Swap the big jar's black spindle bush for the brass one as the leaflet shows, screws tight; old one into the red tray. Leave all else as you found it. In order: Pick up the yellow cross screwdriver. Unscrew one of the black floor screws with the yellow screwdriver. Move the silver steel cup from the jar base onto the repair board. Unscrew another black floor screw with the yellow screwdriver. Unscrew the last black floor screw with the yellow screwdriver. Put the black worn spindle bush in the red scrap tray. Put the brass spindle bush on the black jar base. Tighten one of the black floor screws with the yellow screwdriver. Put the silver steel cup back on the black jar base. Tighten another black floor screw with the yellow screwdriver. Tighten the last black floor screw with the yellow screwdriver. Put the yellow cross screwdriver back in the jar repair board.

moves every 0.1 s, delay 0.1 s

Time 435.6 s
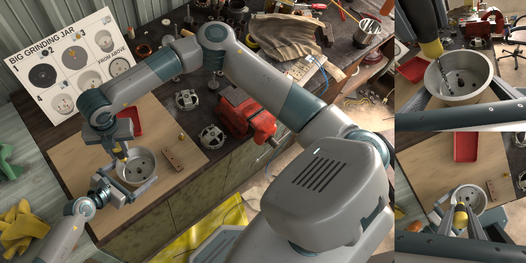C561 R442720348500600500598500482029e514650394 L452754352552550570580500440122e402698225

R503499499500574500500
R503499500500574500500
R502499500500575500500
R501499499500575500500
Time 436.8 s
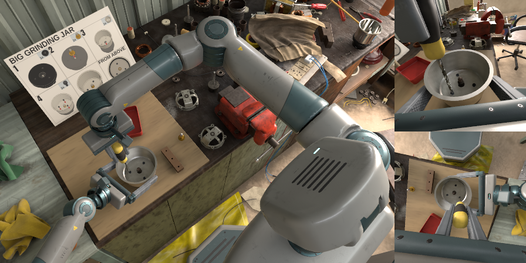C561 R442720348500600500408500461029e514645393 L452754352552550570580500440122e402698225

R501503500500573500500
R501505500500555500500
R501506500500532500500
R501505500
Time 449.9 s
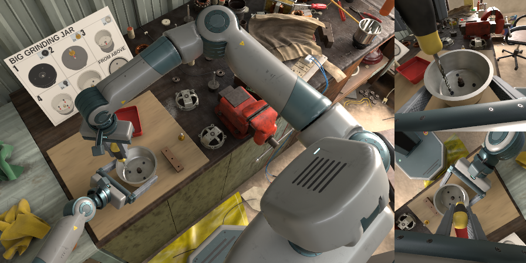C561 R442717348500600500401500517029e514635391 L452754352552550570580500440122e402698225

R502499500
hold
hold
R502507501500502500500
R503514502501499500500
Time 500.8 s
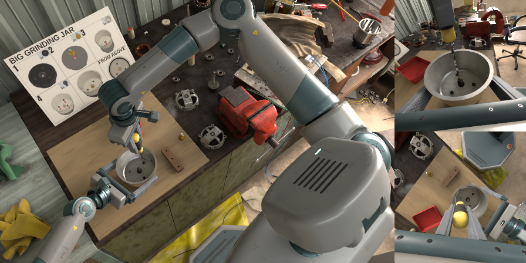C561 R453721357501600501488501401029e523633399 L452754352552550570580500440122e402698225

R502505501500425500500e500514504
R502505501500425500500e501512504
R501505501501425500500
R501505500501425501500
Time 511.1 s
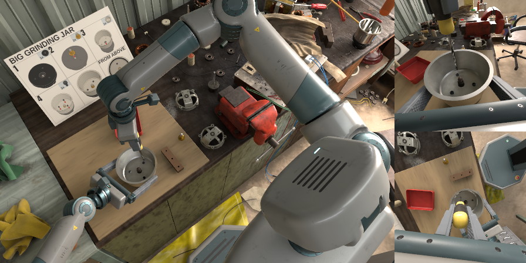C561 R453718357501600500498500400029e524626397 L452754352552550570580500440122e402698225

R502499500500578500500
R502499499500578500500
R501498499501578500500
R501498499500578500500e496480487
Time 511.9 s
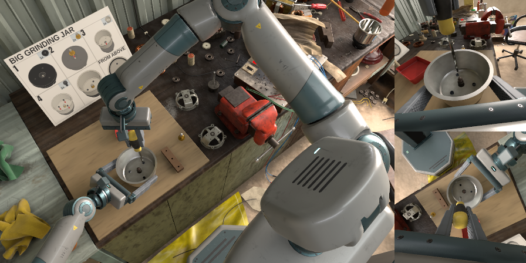C561 R453718357500600499402501518029e523613390 L452754352552550570580500440122e402698225

R502499500500508500500
hold
hold
R501498500500478500500
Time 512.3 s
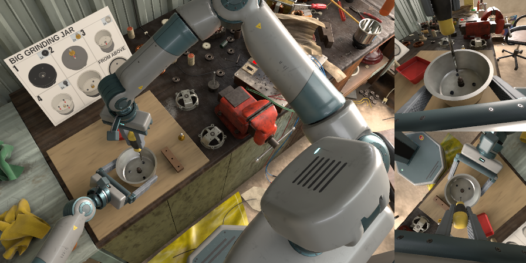C561 R454718357501600499405501530029e523613390 L452754352552550570580500440122e402698225

R501498500500456500500
R502499500500440500500
R502500501500435500500
R502499501500433500500
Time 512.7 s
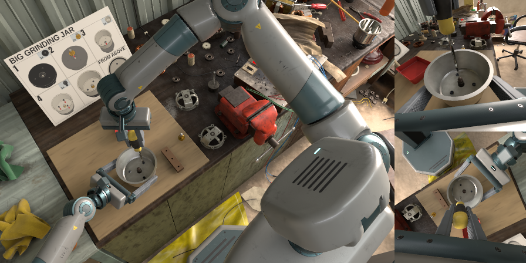C561 R454718357501600499403501474029e523618393 L452754352552550570580500440122e402698225

R501499500500432500500e500518508
R501499500500432500500
R501499500500435501500
R502499500500453500500
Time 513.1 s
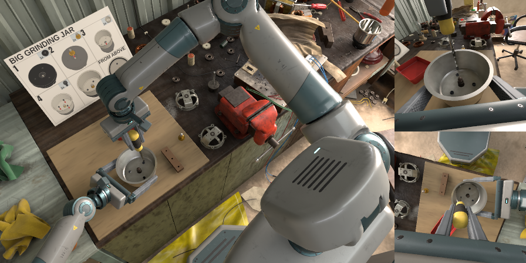C561 R453718357501600501449501414029e524623396 L452754352552550570580500440122e402698225

R502499500
hold
hold
hold
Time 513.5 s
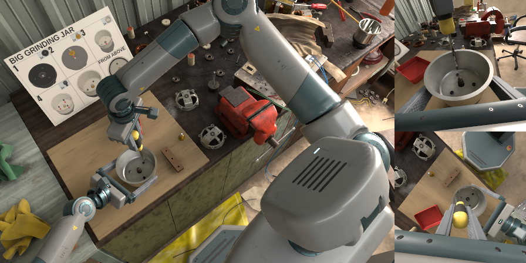C561 R454718357501600501469501405029e524625397 L452754352552550570580500440122e402698225

hold
R501499500500521501500
R501499499500543501500
R502499499500560501500e498485492
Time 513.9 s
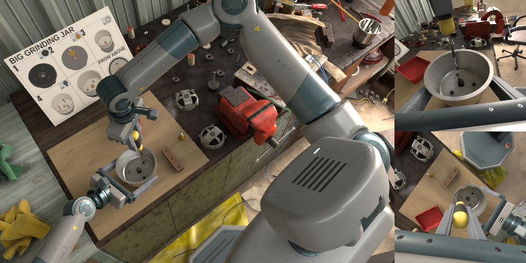C561 R454718357501600501452501412029e524624396 L452754352552550570580500440122e402698225

R502499499500566500500
R502499500500568500500
R501498500500568500500
R501498500500568500500
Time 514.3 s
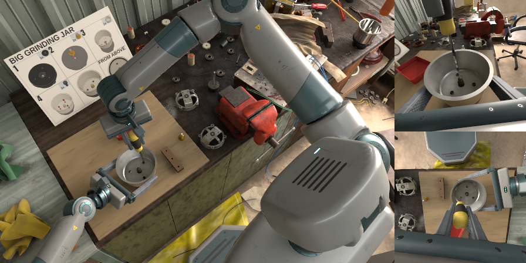C561 R454718357501600500405501470029e523618393 L452754352552550570580500440122e402698225

R501498500500564500500
R501499499500546500500
R501499499500526500500
R502499500
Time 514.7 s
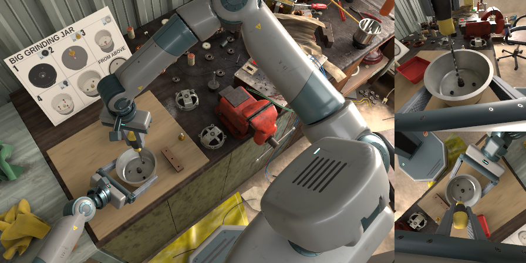C561 R453718357501600499404501527029e523614390 L452754352552550570580500440122e402698225

hold
hold
hold
R502507500500501500500
R502514500500498500500
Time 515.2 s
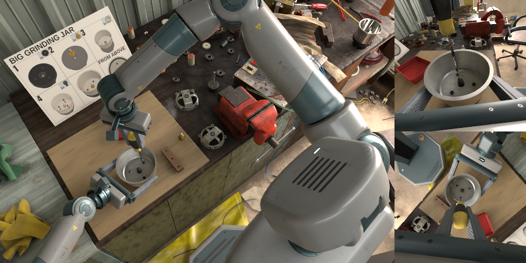C561 R454718357501600499405501530029e523614390 L452754352552550570580500440122e402698225

R502515500500477500500
R501510500500453500500
R502505500500434501500e499521510
R502505500500425501500
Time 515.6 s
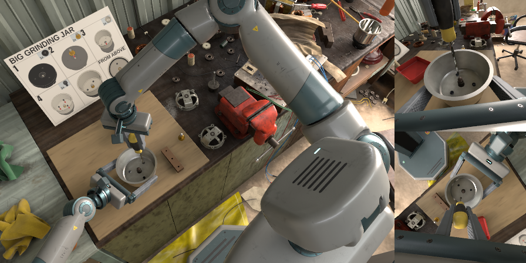C561 R454721357502600500400502500029e522619392 L452754352552550570580500440121e402698225

R502505500500422501500
R501505501500422500500
R501505501499423500500
R501505501499424500500
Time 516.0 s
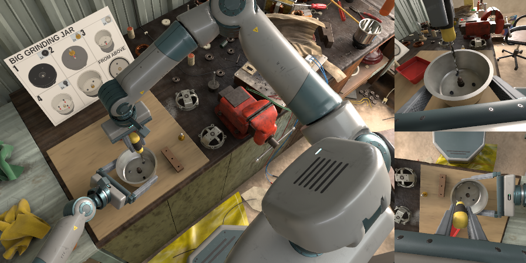C561 R454721357501600502436502423029e522624395 L452754352552550570580500440121e402698225

R502505501499425500500e503520510
R502505500499425501500e502518508
R502505500500425500500
R502505500500425500500
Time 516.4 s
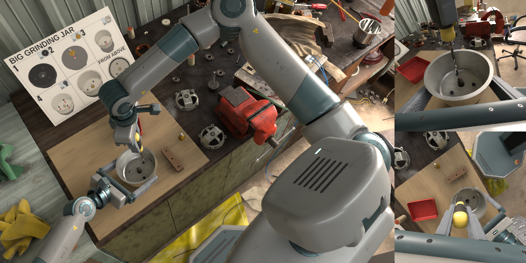C561 R453721357500600502526502403029e524629398 L452754352552550570580500440121e402698225

R502505500500425500500
R502505500499425500500
R502505500499425500500e502516506
R502505500500425500500
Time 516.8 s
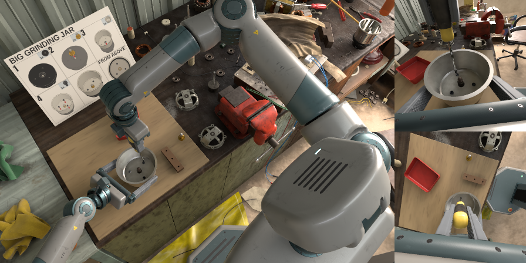C561 R453721357499600501585501447029e525634400 L452754352552550570580500440121e402698225

R502505499500425500500
R502505499500425500500
R502505500500425500500
R502505500500425500500e500514503
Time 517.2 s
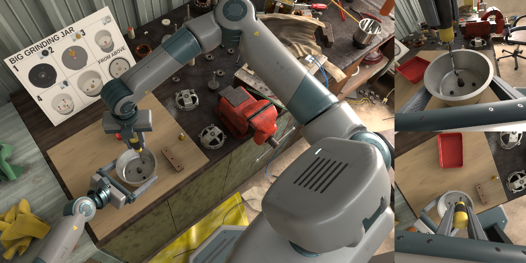C561 R453721357499600500592501539029e525638402 L452754352552550570580500440121e402698225

R502505500500425500500e499513502
R502505500500425500500e498513501
R502505500500432500500e498513501
R502505500500453500500
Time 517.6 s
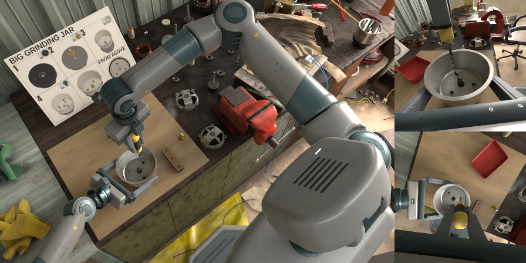C561 R453721357499600499533501594029e525641402 L452754352552550570580500440121e402698225

hold
hold
hold
hold
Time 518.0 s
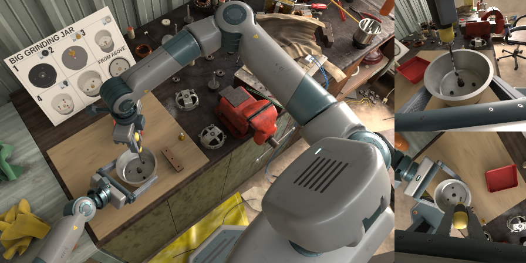C561 R453721357500600499513501599029e525641402 L452754352552550570580500440121e402698225

R502500500
R502494500500503500500
R502490500500523500500
R502487500500546500500
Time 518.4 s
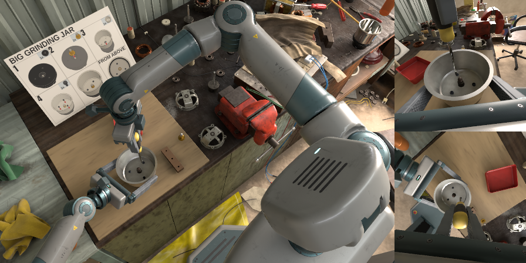C561 R453720357500600499519501598029e525641402 L452754352552550570580500440121e402698225

R502489500500564500500e500486497
R502494500500571500500e499485496
R501497500500573500500
R501498500500574500500
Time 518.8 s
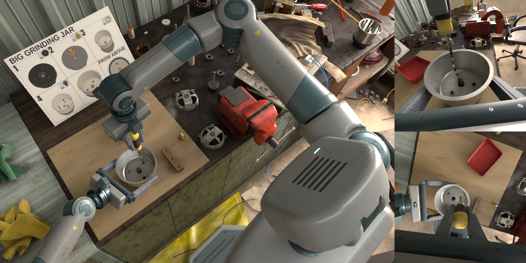C561 R453718357499600500587501549029e525635401 L452754352552550570580500440121e402698225

R501499500500574500500
R502499500500574500500
R502499500500574500500e498488495
R502498501500574501500
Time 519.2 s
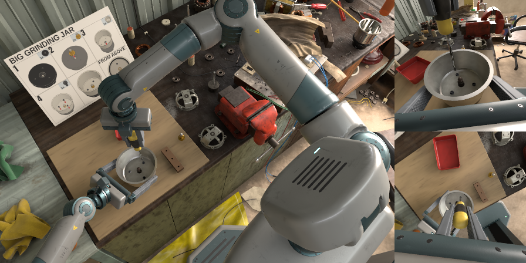C561 R453718357500600501597501478029e525632400 L452754352552550570580500440121e402698225

R501498500500574501500
R502499500500574500500e497486493
R502499500500574500500
R502499500500575500500
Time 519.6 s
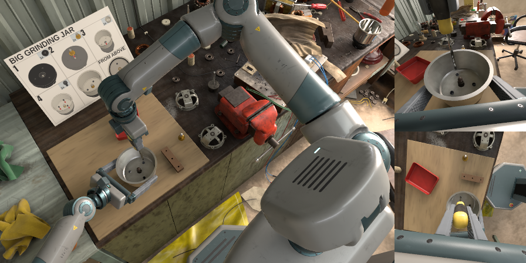C561 R453718357500600501548501412029e524627398 L452754352552550570580500440121e402698225

R502499500500575500500
R502499499500576500500e496484490
R502499500500577500500
R501498499500578500500
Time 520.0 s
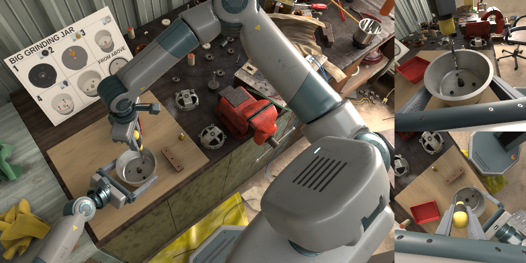C561 R454718357501600501464501407029e524621395 L452754352552550570580500440121e402698225

R501498499500578500500
R501498500500578500500e496479485
R502499500501578500500
R501499500501578500500
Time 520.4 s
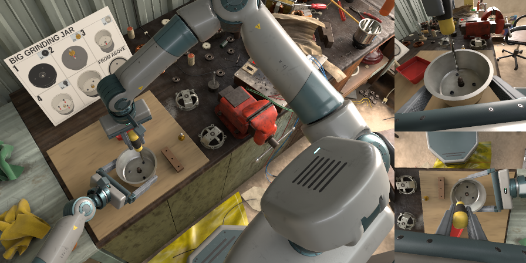C561 R454718357501600500402501481029e523614390 L452754352552550570580500440121e402698225

R502498499500569500500
R501498500500546500500
hold
hold
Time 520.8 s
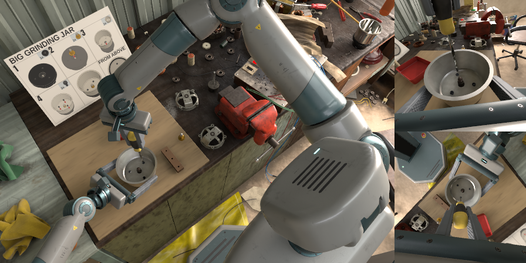C561 R453718357501600500405501531029e522609386 L452754352552550570580500440121e402698225

hold
R502499500
R502499500500501500500
R502505500500503500500
R502513501501503501500
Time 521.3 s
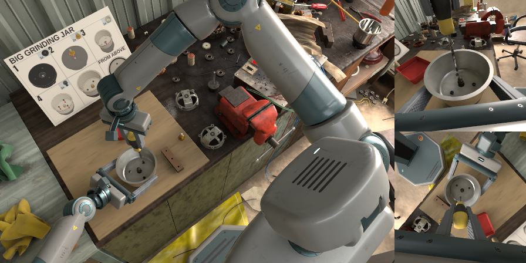C561 R454718357501600500405501532029e522609386 L452754352552550570580500440121e402698225

R501515501502485501500
R501511500501459501500
R501505500501437501500
R502503500500427500500
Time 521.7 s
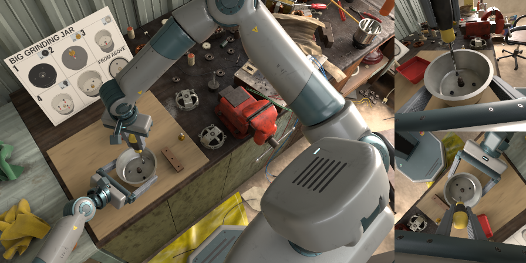C561 R453721357500600501400500509029e521613388 L452754352552550570580500440121e402698225

R502503500499423500500
R501503500499422500500e504526517
R501502500500422500500
R502502500500423500500
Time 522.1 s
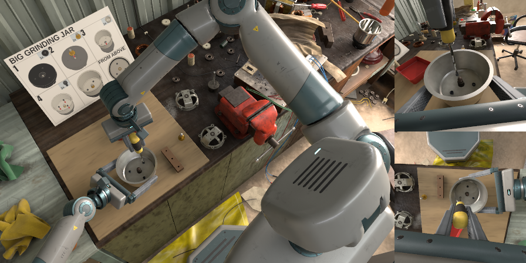C561 R453722357499600501429500430029e523620394 L452754352552550570580500440121e402698225

R502502500500425500500
R502502500500425500500
R502502500500426500500e502521510
R502502500500425500500
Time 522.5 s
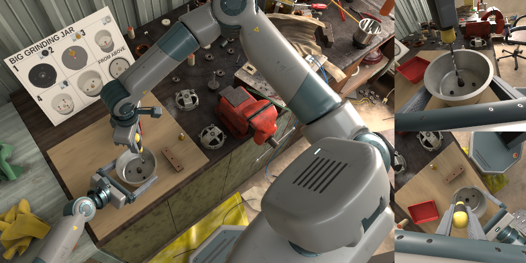C561 R453722357499600500507501400029e524626397 L452754352552550570580500440121e402698225

R502502500500425500500
R502502500500425500500e500519506
R502502500500426500500
R502502500500426500500
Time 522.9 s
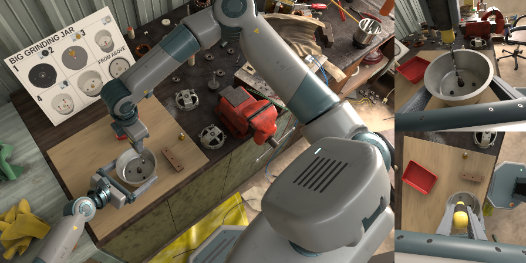C561 R453722357499600499580500440029e524632400 L452754352552550570580500440121e402698225

R502502500500425500500e500515504
R502502500500425500500
R502502500500425500500
R502502500500425500500
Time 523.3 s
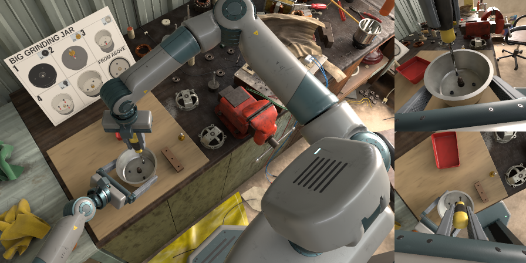C561 R453722357500600499595500531029e524636401 L452754352552550570580500440121e402698225

R502502501499425500500e500514503
R502502501499426500500
R502502501499430500500
R502501500500449500500
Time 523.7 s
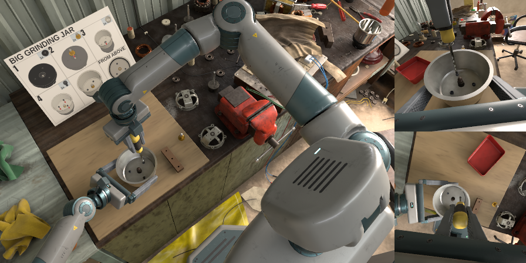C561 R454722357501600499549500587029e524639401 L452754352552550570580500440121e402698225

R502500500500475500500
R502496500500513500500
R501493499500543500500e500490498
R501492499500563500500e501486498
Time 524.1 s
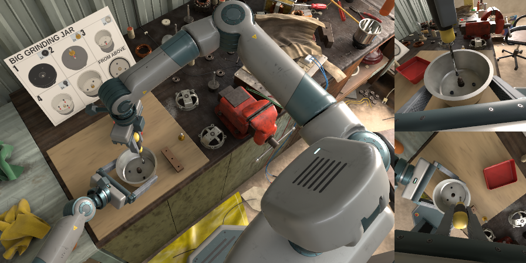C561 R454721357501600499538500593029e524639401 L452754352552550570580500440121e402698225

R501493499500571500500e500486497
R501496500500573500500e501489498
R501498500500574500500e501490498
R501499500500574501500
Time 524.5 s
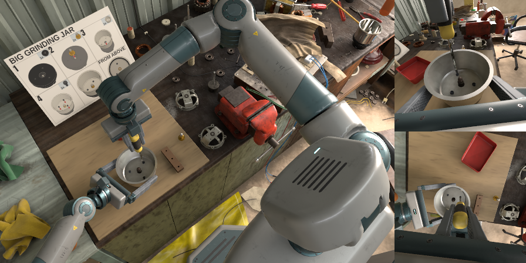C561 R453720357501600499589500545029e525635401 L452754352552550570580500440121e402698225

R501499500500574501500
R501499500500574501500e500487496
R501498500499574500500
R501498499499574500500
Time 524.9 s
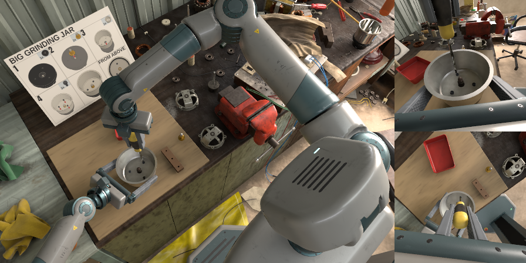C561 R453720357499600499593501463029e525630399 L452754352552550570580500440121e402698225

R501498500499574500500e497485493
R502499500500574500500
R502499500500574500500
R502499500500575500500
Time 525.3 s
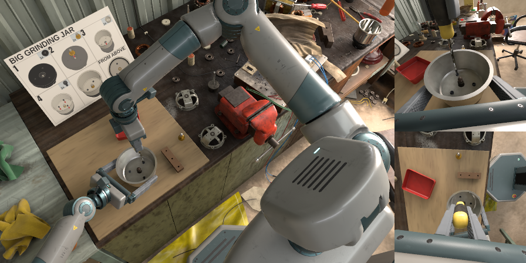C561 R453720357499600500523500403029e524625397 L452754352552550570580500440121e402698225

R502499500500575500500e495482488
R502499501500575500500
R502499501500575500500
R501498501500577500500
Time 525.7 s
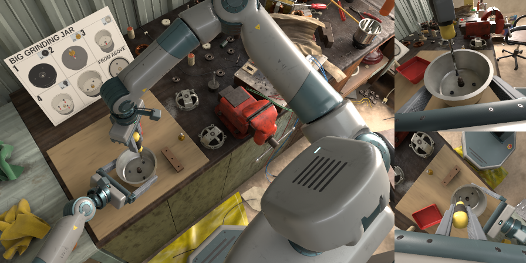C561 R453720357499600501441500419029e523618393 L452754352552550570580500440121e402698225

R501498501500578500500e493479482
R502499500500578500500
R502501499500578500500
R502504499500570500500
